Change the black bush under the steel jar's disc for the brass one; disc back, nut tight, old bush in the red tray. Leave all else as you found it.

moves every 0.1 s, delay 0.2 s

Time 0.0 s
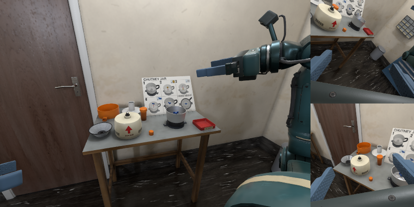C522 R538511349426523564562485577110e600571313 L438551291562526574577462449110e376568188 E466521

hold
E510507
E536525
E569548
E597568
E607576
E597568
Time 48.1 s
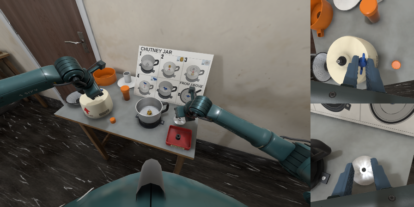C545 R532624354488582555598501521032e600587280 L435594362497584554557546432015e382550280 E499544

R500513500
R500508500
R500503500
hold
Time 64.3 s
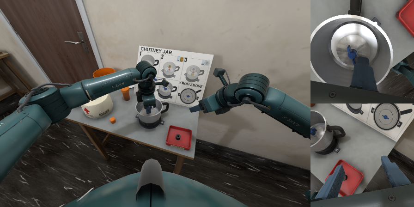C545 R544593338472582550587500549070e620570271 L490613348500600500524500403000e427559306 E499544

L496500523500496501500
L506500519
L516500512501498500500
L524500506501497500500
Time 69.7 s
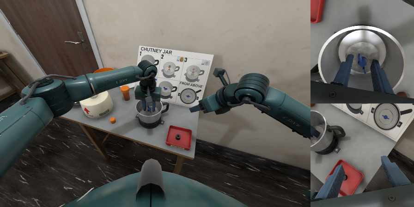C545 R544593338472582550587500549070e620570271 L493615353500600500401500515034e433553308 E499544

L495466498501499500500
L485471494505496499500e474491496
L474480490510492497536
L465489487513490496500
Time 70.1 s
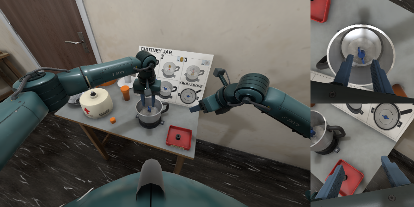C545 R544593338472582550587500549070e620570271 L490601352501600503401500513034e427548308 E499544

L461493485514489496500
L460496484514489496500
L460496484514489496500
L460496484514489496500
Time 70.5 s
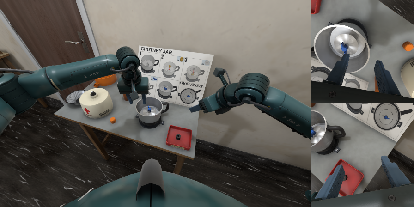C545 R544593338472582550587500549070e620570271 L477598347504598521400504500057e405548300 E499544

L460495485513489496500
L460495485513490497500
L461496485513490497500
L469496487511492497500
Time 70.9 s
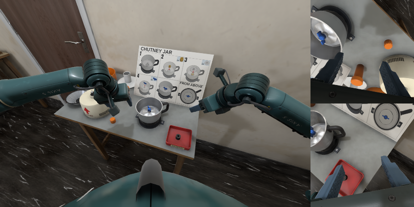C545 R544593338472582550587500549070e620570271 L458595340504590543402512484070e387548285 E499544

L478497491508494498500
L489499496
L496500499501499500500
L500500500
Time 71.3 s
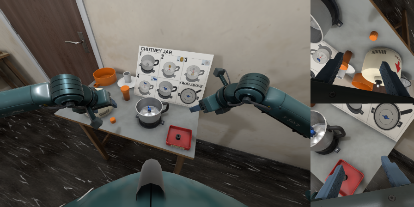C545 R544593338472582550587500549070e620570271 L448594336503584554404518477070e378549274 E499544

hold
hold
hold
hold
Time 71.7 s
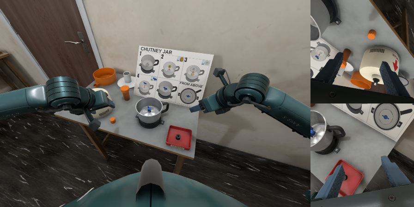C545 R544593338472582550587500549070e620570271 L448594335503584554404518477070e378549274 E499544

hold
hold
hold
hold
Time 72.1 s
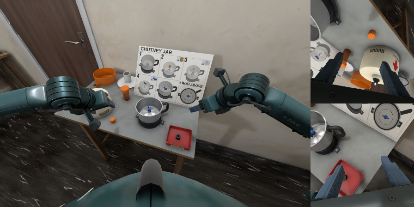C545 R544593338472582550587500549070e620570271 L448594335503584554404518477070e378549274 E499544

done
